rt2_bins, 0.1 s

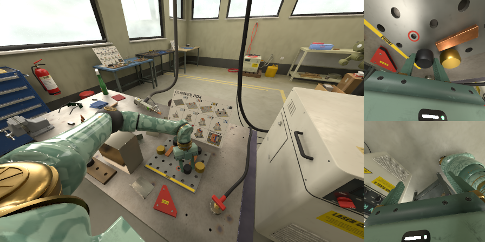R 267 -480 252, -1 0 -100, -91 42 1, 110. L 454 214 51, -22 -26 -94, 78 -63 0, 44. Base. Head 33 37. Camera 152 48 606, 67 44 -60, 55 -84 0

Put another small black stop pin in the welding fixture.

0 128 128 128 128 128 128 0 128 129 126 128 128 128 178 128 128 128 128 128
